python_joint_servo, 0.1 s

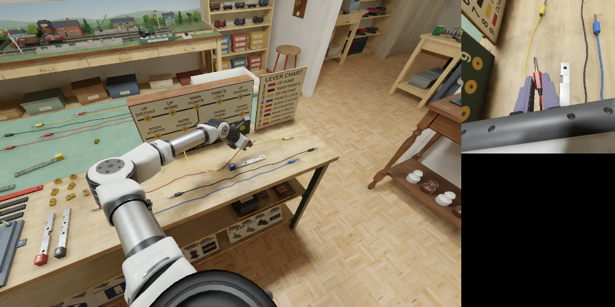R joints -35 86 102 87 81 34 18, 864 -227 81, 32 -64 -70, -89 -45 0, 14. Torso joints 690. Base. Head -12 45. Camera 249 -17 664, 69 -15 -71, -21 -98 0
arm.servo_j([-0.603, 1.493, 1.776, 1.516, 1.407, 0.593, 0.317])
arm.gripper.move(0.014)
torso.move(0.690)
base.move(0.000, 0.000, 0.000)
head.move(-0.209, 0.787)

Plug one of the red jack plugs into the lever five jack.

arm.servo_j([-0.651, 1.628, 1.904, 1.652, 1.694, 0.452, -0.211])
arm.gripper.move(0.000)
